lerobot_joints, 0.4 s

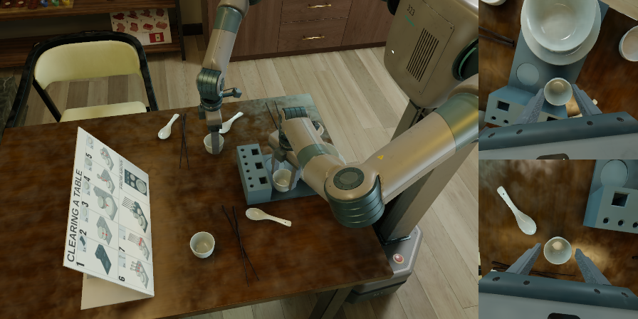R joints 85 27 -117 84 -92 61 -117, 647 -174 54, 0 0 -100, 8 100 0, 88. L joints 76 22 -108 113 68 -75 -59, 465 47 61, 0 1 -100, -42 91 0, 70. Torso joints 797. Base. Camera 809 712 1039, -18 -61 -77, -97 26 2
{"right_j1.pos": 84.8, "right_j2.pos": 26.8, "right_j3.pos": -116.7, "right_j4.pos": 83.8, "right_j5.pos": -91.9, "right_j6.pos": 60.6, "right_j7.pos": -116.5, "right_grip.pos": 69, "left_j1.pos": 76.0, "left_j2.pos": 21.6, "left_j3.pos": -108.1, "left_j4.pos": 112.9, "left_j5.pos": 67.9, "left_j6.pos": -74.8, "left_j7.pos": -58.7, "left_grip.pos": 54, "t1.pos": 797.1, "forward.pos": 0.0, "left.pos": 0.0, "turn_left.pos": 0.0}

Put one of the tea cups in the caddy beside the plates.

{"right_j1.pos": 84.7, "right_j2.pos": 26.7, "right_j3.pos": -117.0, "right_j4.pos": 83.5, "right_j5.pos": -91.7, "right_j6.pos": 60.3, "right_j7.pos": -116.7, "right_grip.pos": 46, "left_j1.pos": 75.9, "left_j2.pos": 21.5, "left_j3.pos": -108.2, "left_j4.pos": 112.6, "left_j5.pos": 67.8, "left_j6.pos": -74.7, "left_j7.pos": -58.8, "left_grip.pos": 65, "t1.pos": 797.2, "forward.pos": 0.1, "left.pos": 0.1, "turn_left.pos": 0.0}
